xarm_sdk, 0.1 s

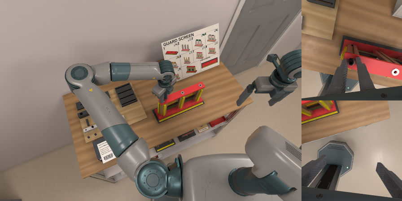R 380 -204 379, 0 0 -100, 0 -100 0, 128. L 491 186 209, 0 0 -100, 72 -69 0, 22. Base. Camera 24 229 1084, 46 3 -89, 1 -100 -3
right.set_servo_cartesian([379.8, -203.6, 378.6, -179.9, 0.2, -0.2])
right.set_gripper_position(850)
left.set_servo_cartesian([490.8, 185.9, 209.0, 179.8, 0.1, 46.2])
left.set_gripper_position(149)
base.move(0.0, 0.0, 0.0)

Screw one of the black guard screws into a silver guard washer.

right.set_servo_cartesian([379.7, -203.6, 378.5, -179.9, 0.2, -0.2])
left.set_servo_cartesian([491.0, 185.7, 208.2, 179.8, 0.1, 79.7])
base.move(-0.1, 0.0, 0.0)
